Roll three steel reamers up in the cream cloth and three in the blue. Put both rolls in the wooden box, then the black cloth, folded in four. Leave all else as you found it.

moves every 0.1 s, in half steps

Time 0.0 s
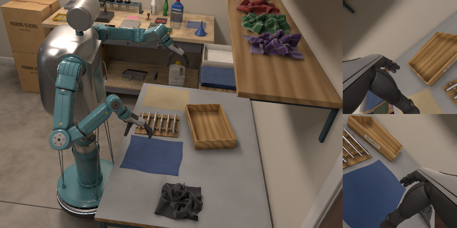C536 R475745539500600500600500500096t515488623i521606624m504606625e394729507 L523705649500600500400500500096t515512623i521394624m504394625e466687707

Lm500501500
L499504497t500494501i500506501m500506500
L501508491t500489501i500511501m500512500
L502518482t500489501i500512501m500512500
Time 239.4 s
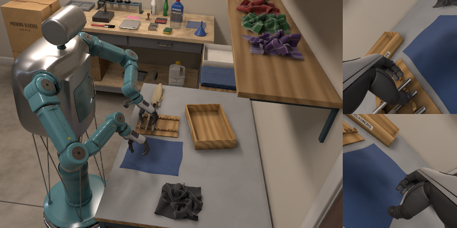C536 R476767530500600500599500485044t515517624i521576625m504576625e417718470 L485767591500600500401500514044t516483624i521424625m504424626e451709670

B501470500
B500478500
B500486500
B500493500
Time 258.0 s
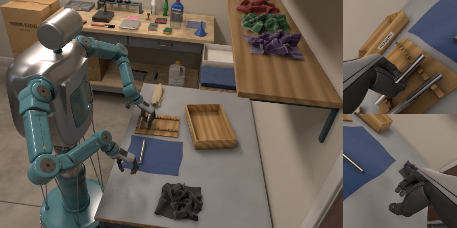C536 R466766499500600500600500493030t515524625i521569625m504570626e399707441 L484782613499600500401499510000t516455621i521447623m504448622e436704679

Lt502486494m500503499
Lm500502500
Lt502488495
Lt502491497i500509497
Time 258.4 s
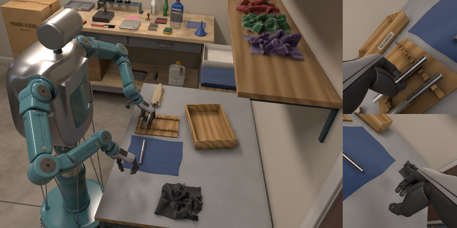C536 R466766499500600500600500493030t515524625i521569625m504570626e399707441 L485782613499600500401499510000t515455621i520447624m504448623e436704679

L500496500t502492498i500508498m500501500
L500492500t501494498i500507498
L500486500t501495498i500507498
L502484501t501497499i500505498m501500500
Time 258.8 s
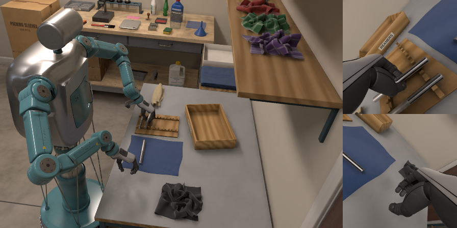C536 R466766499500600500600500493030t515524625i521569625m504570626e399707441 L484780613499600500401499510000t515456622i521446625m504448624e436704679

L500482500t501500500i500503499m500499501
L501480498t500501501i500502500m500498501
L500482496t500501501i500501500
L501484491t500501500i499500500
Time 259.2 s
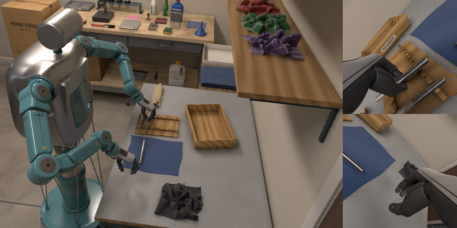C536 R466766499500600500600500493030t515524625i521569625m504570626e399707441 L485777613500600500400500510000t515459623i521446625m504447625e436702680

L499482483t501501500
L500482477i500499500e515498488
L501484472e519500484
L501486468
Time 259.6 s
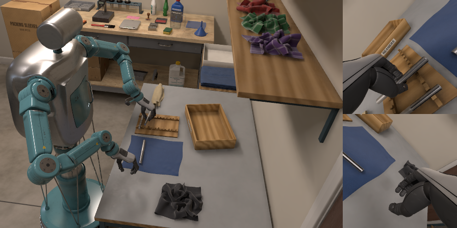C536 R466766499500600500600500493030t515524625i521569625m504570626e399707441 L485773608500600500401500510000t516461624i521445625m504446625e438702677

L501488465
L502490463
L504496460500502500500t499500500
L504500455
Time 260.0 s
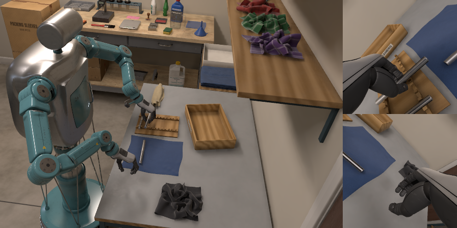C536 R466766499500600500600500493030t515524625i521569625m504570626e399707441 L485771600500600500401500511001t516461624i521445625m504446625e442705672

L504500451
L504500444
L506500438501502498500t500499500e528518447
L508502434e529516442
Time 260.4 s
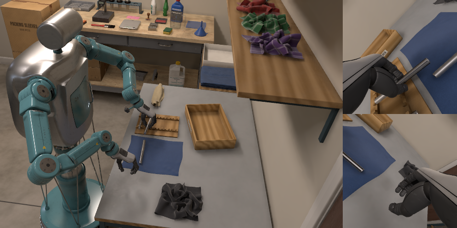C536 R466766499500600500600500493030t515524625i521569625m504570626e399707441 L486772588500600500401500511002t515462624i521445625m504446625e448710662

L509502433498502499500e525516440
L507504431e522516441
L507504431500504500500
L508502434
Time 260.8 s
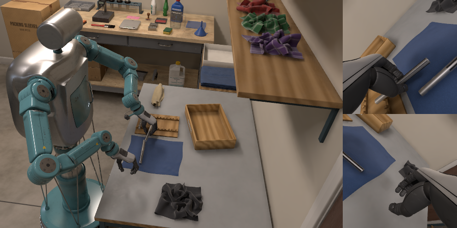C536 R466766499500600500600500493030t515524625i521569625m504570626e399707441 L488773574500600500401500513002t515462624i521445625m504446625e453713649

L507502439t501500500
L506502445
L503504453498502499500
L501504461t499500500
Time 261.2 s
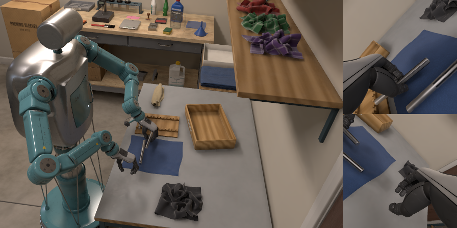C536 R466766499500600500600500493030t515524625i521569625m504570626e399707441 L489774562500600500401500514002t516462624i521445625m504446625e455715638

L499506467500502500500
L499506471
L500508474
L499508476e503500476
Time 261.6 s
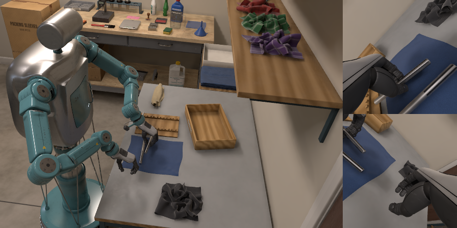C536 R466766499500600500600500493030t515524625i521569625m504570626e399707441 L489775555500600500401500515003t515463625i521445625m504446625e455717632

L498510477500502500500
L498510477
L498512480
L500512486
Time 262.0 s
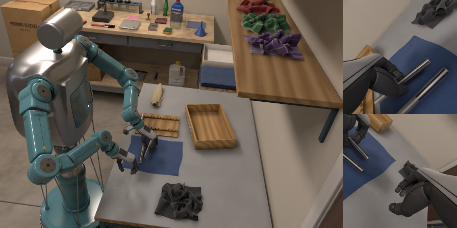C536 R466766499500600500600500493030t515524625i521569625m504570626e399707441 L489778551500600500401500516003t515463625i521445625m504446625e455718627

L499512490
L499512494
L498512496
L498512499
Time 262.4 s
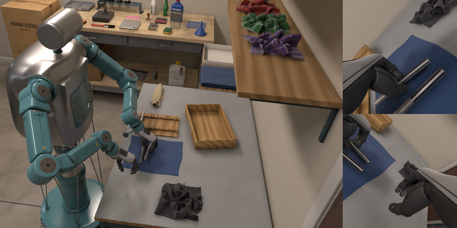C536 R466766499500600500600500493030t515524625i521569625m504570626e399707441 L489781549500600500401500516003t515463625i521445625m504446625e454719625

L500512500
L500510500
L500508500
L500506500
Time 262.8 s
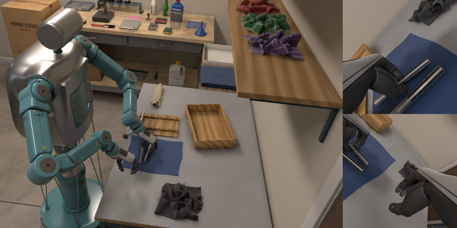C536 R466766499500600500600500493030t515524625i521569625m504570626e399707441 L489783549500600500401500516003t515463625i521445625m504446625e453720625

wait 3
L500500500
hold
Lt500501500i500499500m500499500
Lt500502500i500498500m500498500
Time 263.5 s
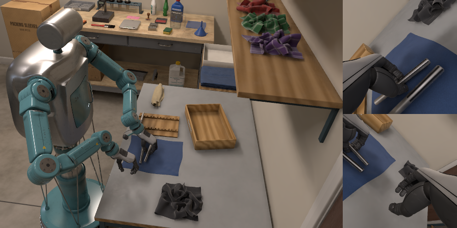C536 R466766499500600500600500493030t515524625i521569625m504570626e399707441 L489784549500600500401500516004t515463625i521445625m504445625e453720624

Lt500503500i500497500m500497500
Lt500503500i500497500m500497500
Lt500507500i500493500m500492500
Li500493500m500492500
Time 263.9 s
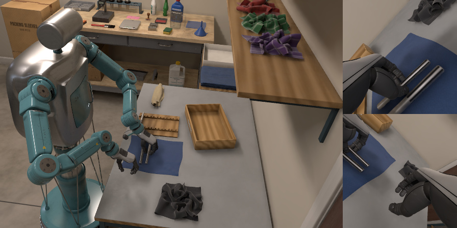C536 R466766499500600500600500493030t515524625i521569625m504570626e399707441 L489784549500600500401500516014t515469625i521439625m504440625e453720624

Lt500504499m500495500
Lt500501500i500499500m500499500
Lt500499500i500501500m500501500
hold
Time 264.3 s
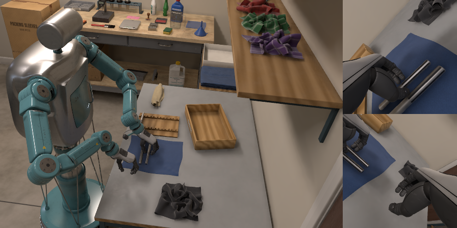C536 R466766499500600500600500493030t515524625i521569625m504570626e399707441 L489784549500600500401500516021t515472624i521435625m504435625e453720624

Li500501500
hold
hold
L500496500
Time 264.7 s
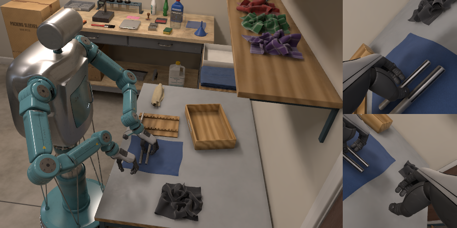C536 R466766499500600500600500493030t515524625i521569625m504570626e399707441 L489784549500600500401500516020t515471624i521436625m504436625e453720624

L500490500
L500484500
L500480500
L500476500
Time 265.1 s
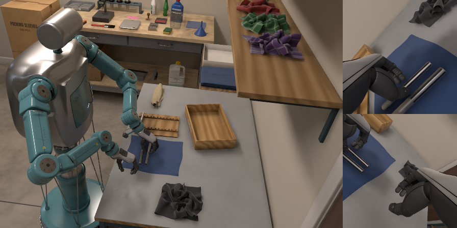C536 R466766499500600500600500493030t515524625i521569625m504570626e399707441 L489781549500600500401500516020t515471624i521436625m504436625e453719625

L500476500
L500478507e510486511
L499480516
L498480527500498500500
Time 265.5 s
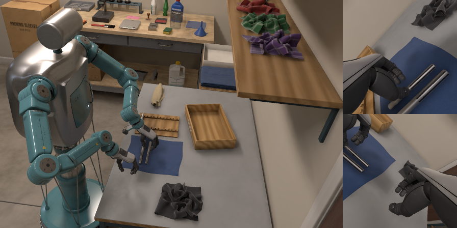C536 R466766499500600500600500493030t515524625i521569625m504570626e399707441 L489776551500600500401500516020t515471624i521436625m504436625e455717627

L495480535
L494484543500498500500
L494488548500498500500
L492494551
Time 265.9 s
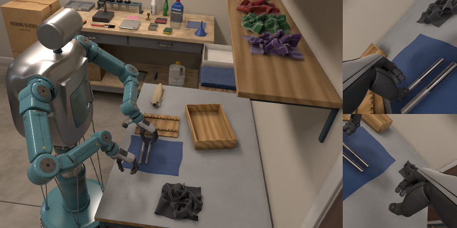C536 R466766499500600500600500493030t515524625i521569625m504570626e399707441 L487772559500600500401500514020t515471624i521436625m504436625e455716636

L489498556500498500500e493492552
L484498563502496501500e490488557
L483498569e483488565
L481498576500498500500e477488571
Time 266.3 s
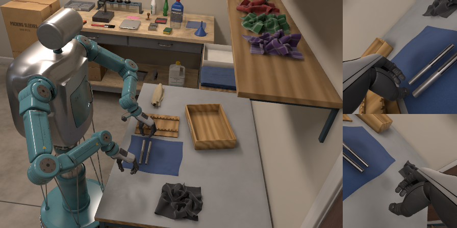C536 R466766499500600500600500493030t515524625i521569625m504570626e399707441 L484772573500600500401500513020t515471624i521436625m504436625e452714649

L479500579500498500500e473484575
L478500581e469480573
L478498578500498500500e466476571
L480500574
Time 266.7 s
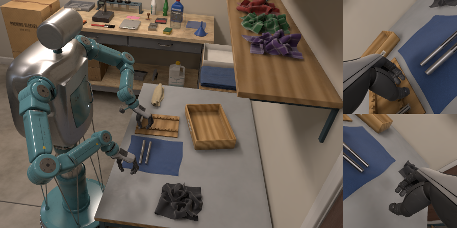C536 R466766499500600500600500493030t515524625i521569625m504570626e399707441 L480771590501600500401501511020t515471624i521436625m504436625e446710665

L481500568502498501500
L485500559
L487500551
L493504542
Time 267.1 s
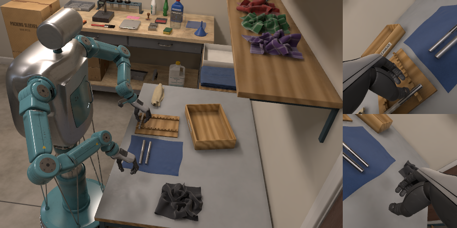C536 R466766499500600500600500493030t515524625i521569625m504570626e399707441 L476771603500600500401500510020t515471624i521436625m504436625e439705676

L494506536
L496510533499498502500
L495514530
L498518527
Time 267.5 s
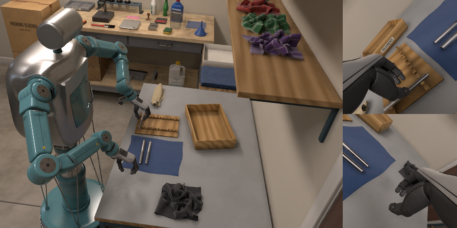C536 R466766499500600500600500493030t515524625i521569625m504570626e399707441 L475773610500600500400500510020t515471624i521436625m504436625e434702681

L498518522
L497518517
L498518511
L500518504
